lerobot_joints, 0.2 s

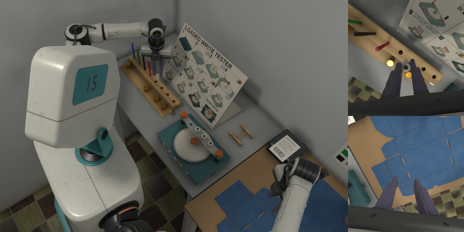R joints 123 53 -119 87 -71 89 -126, 497 -349 1040, 1 1 -100, -43 -90 -1, 40. L joints 100 61 -101 85 -85 88 -107, 499 407 952, 1 0 -100, 76 -65 0, 21. Torso joints 367. Base. Camera 41 -422 1997, 31 46 -83, 85 -53 2
{"right_j1.pos": 123.0, "right_j2.pos": 53.0, "right_j3.pos": -118.7, "right_j4.pos": 86.6, "right_j5.pos": -70.6, "right_j6.pos": 89.4, "right_j7.pos": -125.6, "right_grip.pos": 31, "left_j1.pos": 100.4, "left_j2.pos": 61.4, "left_j3.pos": -101.2, "left_j4.pos": 84.9, "left_j5.pos": -85.2, "left_j6.pos": 88.1, "left_j7.pos": -107.4, "left_grip.pos": 16, "t1.pos": 366.8, "forward.pos": 0.0, "left.pos": 0.0, "turn_left.pos": 0.0}

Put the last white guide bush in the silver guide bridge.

{"right_j1.pos": 122.9, "right_j2.pos": 53.1, "right_j3.pos": -118.7, "right_j4.pos": 86.7, "right_j5.pos": -70.7, "right_j6.pos": 89.3, "right_j7.pos": -125.5, "right_grip.pos": 31, "left_j1.pos": 101.0, "left_j2.pos": 58.1, "left_j3.pos": -99.8, "left_j4.pos": 89.1, "left_j5.pos": -84.6, "left_j6.pos": 89.7, "left_j7.pos": -99.8, "left_grip.pos": 0, "t1.pos": 368.8, "forward.pos": 0.0, "left.pos": 0.0, "turn_left.pos": 0.0}
